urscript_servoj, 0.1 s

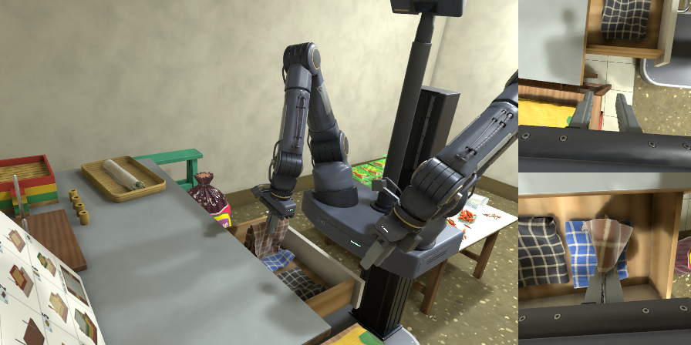R joints -29 35 -9 123 -41 36 57, 365 -120 801, 7 -14 -99, 0 -99 14, 3. L joints 44 6 35 117 -5 48 -100, 386 248 926, 17 -31 -94, -98 0 -18, 30. Torso joints 444. Base. Camera 997 604 1390, -57 -72 -39, -80 59 7
servoj([-0.5042, 0.6185, -0.1492, 2.1465, -0.7160, 0.6297, 0.9981]) # right
rq_move(249) # right
servoj([0.7701, 0.1008, 0.6039, 2.0464, -0.0838, 0.8392, -1.7480]) # left
rq_move(184) # left
set_torso([0.444])
set_base([0.000, 0.000, 0.0000])

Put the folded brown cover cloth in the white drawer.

servoj([-0.5957, 0.7205, -0.1699, 2.1066, -0.7334, 0.6498, 1.1070]) # right
rq_move(250) # right
servoj([0.7705, 0.1008, 0.6039, 2.0465, -0.0830, 0.8394, -1.7490]) # left
set_base([0.000, 0.000, 0.0002])
